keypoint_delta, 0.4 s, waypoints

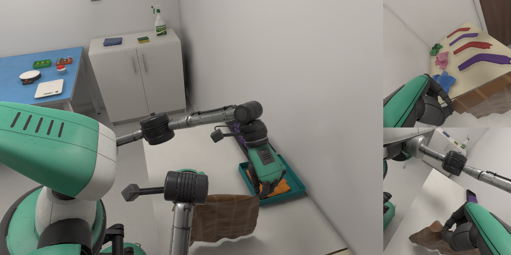R -48 530 359, 0 100 -1, -6 1 100, 0, tips 15 44 123, 17 54 124, 7 45 63, -10 43 56, -22 41 51. L 152 560 407, -1 100 0, -40 0 91, 0, tips 15 -41 123, 16 -56 124, 7 -45 63, -10 -43 56, -22 -42 51. Base. Camera 802, -3 63 78, 100 5 0

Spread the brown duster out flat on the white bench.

R499494499499499499499499499t504521490i503477488m500500500r500500500l500500500 L500495496501499499500499499t503476489i505523489m500500500r499500500l500500500 B500500500
